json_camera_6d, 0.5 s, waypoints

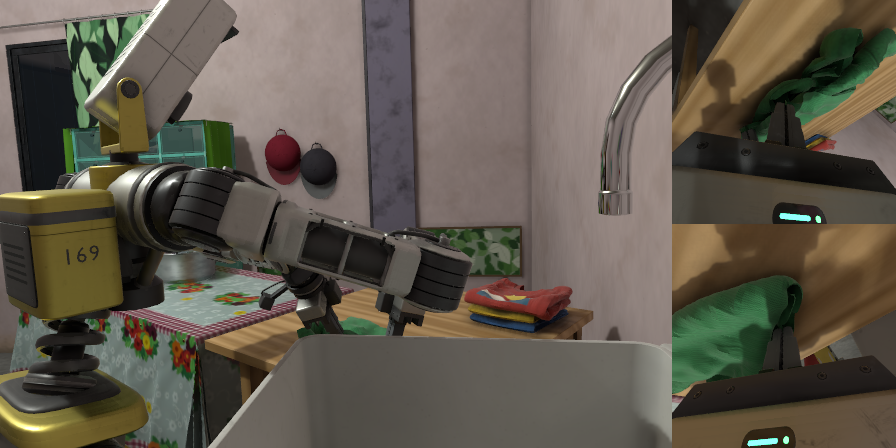R 99 242 1013, -24 97 5, 25 11 -96, 2. L 1 208 1055, 40 76 51, 7 -57 82, 2. Base. Camera 400, -5 -99 -12
{"right": {"position": [0.099, 0.242, 1.013], "rotation": [0.939, 0.219, 0.265, 0.246, 0.111, -0.963], "gripper": 0.002}, "left": {"position": [0.001, 0.208, 1.055], "rotation": [-0.914, 0.293, 0.279, 0.066, -0.574, 0.817], "gripper": 0.002}, "base": [0.000, 0.000, 0.000]}

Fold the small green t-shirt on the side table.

{"right": {"position": [0.097, 0.206, 1.011], "rotation": [0.864, 0.122, 0.489, 0.484, 0.074, -0.872], "gripper": 0.000}, "left": {"position": [-0.015, 0.165, 1.070], "rotation": [-0.898, 0.267, 0.350, 0.142, -0.576, 0.805], "gripper": 0.000}, "base": [0.000, 0.000, 0.000]}
